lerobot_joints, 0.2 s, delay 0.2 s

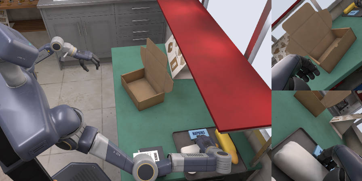R joints 57 70 -53 22 98 -86 -108, 552 -511 30, 24 8 -97, 48 86 19, 50, tips 15 13 124, 21 79 126, 4 78 125, -13 78 122, -27 74 109. L joints 83 65 -74 118 -96 64 168, 442 220 171, 20 -16 -97, -74 62 -26, 47, tips 15 -16 125, 21 -78 125, 3 -77 125, -12 -78 122, -28 -80 109. Torso joints 581. Base. Camera -21 -685 982, 47 52 -72, 73 -68 -1
{"right_j1.pos": 56.9, "right_j2.pos": 70.3, "right_j3.pos": -52.7, "right_j4.pos": 21.6, "right_j5.pos": 98.1, "right_j6.pos": -86.3, "right_j7.pos": -107.6, "right_grip.pos": 52, "right_thumb_x.pos": 15.1, "right_thumb_y.pos": 13.4, "right_thumb_z.pos": 124.3, "right_index_x.pos": 21.0, "right_index_y.pos": 78.5, "right_index_z.pos": 125.5, "right_middle_x.pos": 3.5, "right_middle_y.pos": 78.5, "right_middle_z.pos": 125.4, "right_ring_x.pos": -12.7, "right_ring_y.pos": 78.4, "right_ring_z.pos": 121.6, "right_little_x.pos": -27.3, "right_little_y.pos": 73.9, "right_little_z.pos": 109.0, "left_j1.pos": 82.9, "left_j2.pos": 65.0, "left_j3.pos": -73.8, "left_j4.pos": 118.3, "left_j5.pos": -96.2, "left_j6.pos": 63.8, "left_j7.pos": 168.1, "left_grip.pos": 49, "left_thumb_x.pos": 14.8, "left_thumb_y.pos": -15.9, "left_thumb_z.pos": 124.7, "left_index_x.pos": 20.7, "left_index_y.pos": -77.8, "left_index_z.pos": 125.3, "left_middle_x.pos": 3.5, "left_middle_y.pos": -77.5, "left_middle_z.pos": 125.2, "left_ring_x.pos": -12.5, "left_ring_y.pos": -78.0, "left_ring_z.pos": 121.6, "left_little_x.pos": -27.6, "left_little_y.pos": -80.1, "left_little_z.pos": 109.3, "t1.pos": 581.1, "forward.pos": 0.0, "left.pos": 0.0, "turn_left.pos": 0.0}

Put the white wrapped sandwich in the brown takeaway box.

{"right_j1.pos": 60.1, "right_j2.pos": 72.5, "right_j3.pos": -51.5, "right_j4.pos": 28.1, "right_j5.pos": 97.2, "right_j6.pos": -89.1, "right_j7.pos": -101.5, "right_grip.pos": 37, "right_thumb_x.pos": 16.8, "right_thumb_y.pos": 33.9, "right_thumb_z.pos": 121.3, "right_index_x.pos": 20.7, "right_index_y.pos": 66.6, "right_index_z.pos": 124.2, "right_middle_x.pos": 3.7, "right_middle_y.pos": 71.7, "right_middle_z.pos": 124.3, "right_ring_x.pos": -12.6, "right_ring_y.pos": 76.0, "right_ring_z.pos": 121.5, "right_little_x.pos": -27.3, "right_little_y.pos": 73.6, "right_little_z.pos": 109.0, "left_j1.pos": 83.1, "left_j2.pos": 65.0, "left_j3.pos": -73.7, "left_j4.pos": 118.4, "left_j5.pos": -96.1, "left_j6.pos": 63.8, "left_j7.pos": 168.0, "left_grip.pos": 48, "left_thumb_x.pos": 14.5, "left_thumb_y.pos": -16.3, "left_thumb_z.pos": 124.2, "left_index_x.pos": 20.7, "left_index_y.pos": -78.0, "left_index_z.pos": 125.4, "left_middle_x.pos": 3.5, "left_middle_y.pos": -77.6, "left_middle_z.pos": 125.1, "left_ring_x.pos": -12.4, "left_ring_y.pos": -78.2, "left_ring_z.pos": 121.7, "left_little_x.pos": -27.8, "left_little_y.pos": -79.7, "left_little_z.pos": 109.1, "t1.pos": 581.1, "forward.pos": 0.0, "left.pos": 0.0, "turn_left.pos": 0.0}
